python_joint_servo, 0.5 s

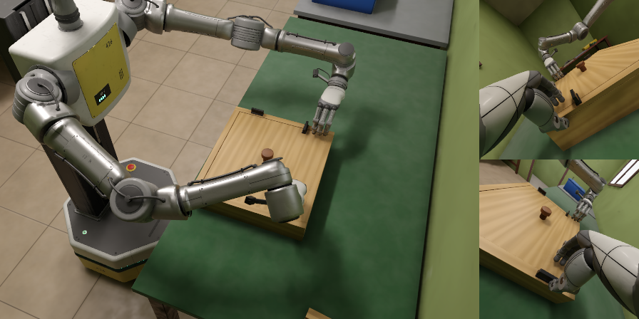R joints 68 35 -40 61 98 -82 -57, 761 -143 95, 0 6 -100, 1 100 6, 41, tips 13 17 135, 25 73 135, 6 74 135, -11 75 131. L joints 70 35 -38 28 127 -89 -88, 769 200 85, 0 -52 -86, 1 86 -52, 35, tips 14 -22 135, 25 -73 136, 7 -74 135, -11 -74 132. Torso joints 622. Base. Camera 857 -771 1064, -22 59 -77, 93 37 1
right.servo_j([1.189, 0.606, -0.702, 1.073, 1.708, -1.435, -0.993])
right.gripper.move(0.041)
right.move_thumb(0.013, 0.017, 0.135)
right.move_index(0.025, 0.073, 0.135)
right.move_middle(0.006, 0.074, 0.135)
right.move_ring(-0.011, 0.075, 0.131)
left.servo_j([1.226, 0.603, -0.672, 0.494, 2.218, -1.558, -1.541])
left.gripper.move(0.035)
left.move_thumb(0.014, -0.022, 0.135)
left.move_index(0.025, -0.073, 0.136)
left.move_middle(0.007, -0.074, 0.135)
left.move_ring(-0.011, -0.074, 0.132)
torso.move(0.622)
base.move(0.000, 0.000, 0.000)

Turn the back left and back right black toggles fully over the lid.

right.servo_j([1.187, 0.599, -0.701, 1.080, 1.710, -1.428, -0.990])
right.gripper.move(0.012)
right.move_thumb(0.018, 0.046, 0.130)
right.move_middle(0.006, 0.075, 0.135)
left.servo_j([1.214, 0.608, -0.676, 0.531, 2.228, -1.539, -1.527])
left.gripper.move(0.017)
left.move_thumb(0.017, -0.036, 0.133)
base.move(0.000, 0.000, 0.002)
